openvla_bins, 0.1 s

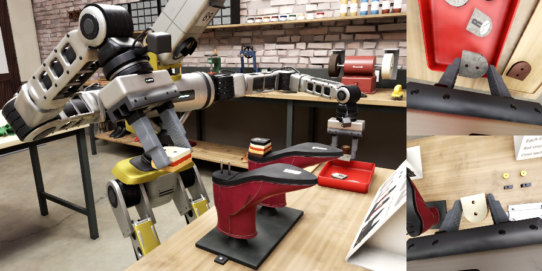R -44 26 491, 47 88 -2, -50 24 -83, 48. L 490 64 1185, 4 96 27, -82 -12 56, 51. Base. Camera 462, -4 -96 -26

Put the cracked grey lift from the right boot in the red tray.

128 128 128 128 128 128 81 128 135 129 128 128 128 87 128 128 128
